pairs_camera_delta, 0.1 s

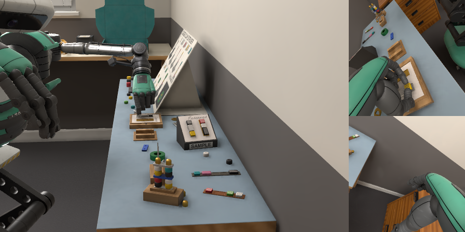R -232 11 618, 0 96 30, 98 5 -17, 96, tips 15 -12 123, 21 106 124, 4 106 125, -13 107 122, -28 104 102. L -120 -5 1456, 0 96 30, -12 -29 95, 3, tips 17 -33 107, 18 -58 109, 6 -45 63, -10 -42 56, -21 -42 51. Base. Camera 1249, 0 -96 -30

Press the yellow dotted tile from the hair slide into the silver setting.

R: position x=+0 y=+0 z=+0 | L: position x=+0 y=+1 z=+0 rotation rx=-0.5 ry=-0.4 rz=+1.4 grip=-3 thumb thumb_x=+1 thumb_y=-6 thumb_z=-3 index index_x=+1 index_y=+6 index_z=-4 middle middle_x=+0 middle_y=+0 middle_z=+0 ring ring_x=+0 ring_y=+0 ring_z=+0 little little_x=+0 little_y=+0 little_z=+0 | base forward=+0 left=+0 turn_left=+0.0
